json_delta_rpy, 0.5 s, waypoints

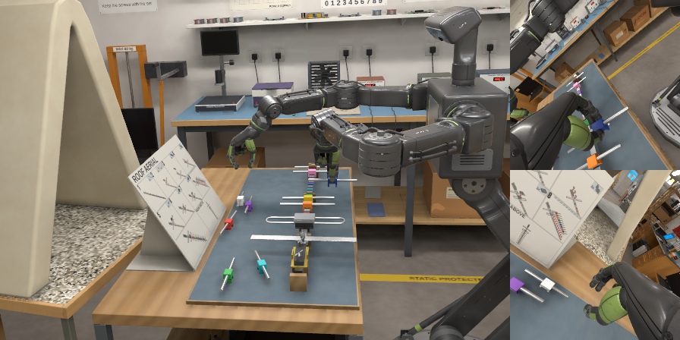R 707 -140 122, -1 0 -100, 100 3 -1, 32, tips 14 23 125, 23 70 125, 6 70 125, -10 40 66, -22 39 59. L 397 56 143, -1 0 -100, 0 100 0, 14, tips 15 -33 124, 24 -62 125, 6 -62 125, -9 -41 58, -21 -40 53. Base. Camera 378 1609 683, 15 -94 -31, -99 -14 -5

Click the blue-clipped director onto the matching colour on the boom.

{"right": {"position": {"x": -0.1, "y": -0.7, "z": 1.4}, "rotation": {"roll": 0.0, "pitch": -0.1, "yaw": 0.0}, "thumb": {"thumb_x": 0.1, "thumb_y": 0.0, "thumb_z": 0.0}, "ring": {"ring_x": 0.0, "ring_y": 0.0, "ring_z": 0.1}, "little": {"little_x": 0.1, "little_y": 0.0, "little_z": 0.0}}, "left": {"position": {"x": 54.9, "y": -127.8, "z": -1.3}, "rotation": {"roll": -0.1, "pitch": -0.1, "yaw": 0.5}, "grip": 0.00, "thumb": {"thumb_x": 1.8, "thumb_y": -24.1, "thumb_z": -9.2}, "index": {"index_x": -2.0, "index_y": 13.1, "index_z": -4.6}, "middle": {"middle_x": -0.3, "middle_y": 11.7, "middle_z": -4.9}, "ring": {"ring_x": -0.8, "ring_y": -1.2, "ring_z": -1.1}, "little": {"little_x": -0.1, "little_y": -1.3, "little_z": -1.9}}, "base": {"forward": 0.0, "left": -0.1, "turn_left": 0.0}}
